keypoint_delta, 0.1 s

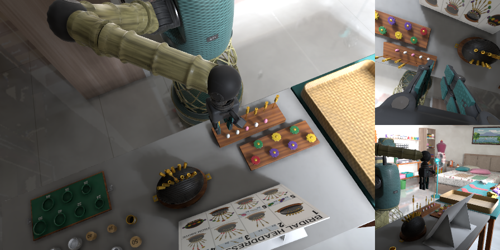R 14 729 345, -2 100 2, -94 -1 -35, 28. Base. Camera 1001, -12 90 43, 99 13 0

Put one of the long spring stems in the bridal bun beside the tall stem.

R535520533501500502501501502 B500500500
